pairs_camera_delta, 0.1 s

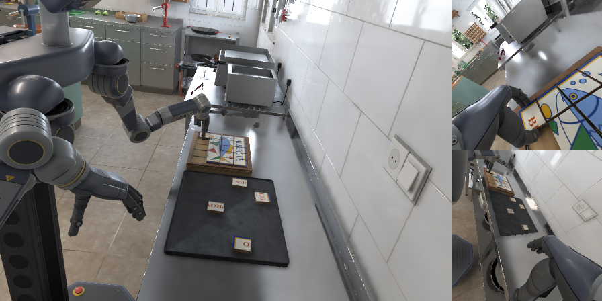R -236 134 649, -13 88 45, 75 -21 63, 96, tips 15 -12 123, 21 106 124, 4 106 125, -13 107 122, -28 104 102. L -109 -84 1648, -13 85 51, -4 51 -86, 51, tips 16 -13 124, 24 -80 125, 7 -79 125, -10 -43 56, -22 -42 51. Base. Camera 715, 12 -88 -45

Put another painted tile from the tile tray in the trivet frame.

L: position x=+0 y=+0 z=+0 rotation rx=-0.1 ry=+0.0 rz=+0.0 grip=-15 thumb thumb_x=+0 thumb_y=-4 thumb_z=-1 index index_x=-1 index_y=+2 index_z=+0 middle middle_x=+0 middle_y=+2 middle_z=-1 ring ring_x=+0 ring_y=+0 ring_z=+0 little little_x=+1 little_y=+1 little_z=+1 | base forward=+0 left=+0 turn_left=+0.0
